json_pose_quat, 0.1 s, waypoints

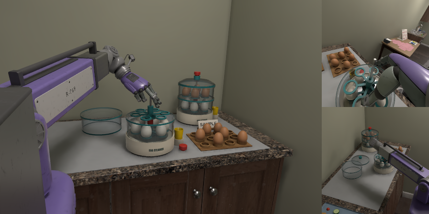R 511 -397 201, 18 -41 -89, -89 -46 3, 93, tips 15 -10 122, 23 103 119, 6 103 123, -8 31 78, -19 32 71. Base. Camera -388 -167 440, 92 -29 -27, -29 -96 3
{"arm": {"position": [0.511, -0.397, 0.201], "rotation": [0.134, 0.833, -0.503, 0.190], "gripper": 0.093, "thumb": [0.015, -0.010, 0.122], "index": [0.023, 0.103, 0.119], "middle": [0.006, 0.103, 0.123], "ring": [-0.008, 0.031, 0.078], "little": [-0.019, 0.032, 0.071]}, "base": [0.000, 0.000, 0.000]}

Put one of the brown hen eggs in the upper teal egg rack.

{"arm": {"position": [0.509, -0.396, 0.201], "thumb": [0.015, -0.009, 0.122], "index": [0.024, 0.102, 0.120], "middle": [0.006, 0.101, 0.123], "ring": [-0.009, 0.031, 0.077], "little": [-0.018, 0.032, 0.071]}, "base": [0.000, 0.001, 0.000]}
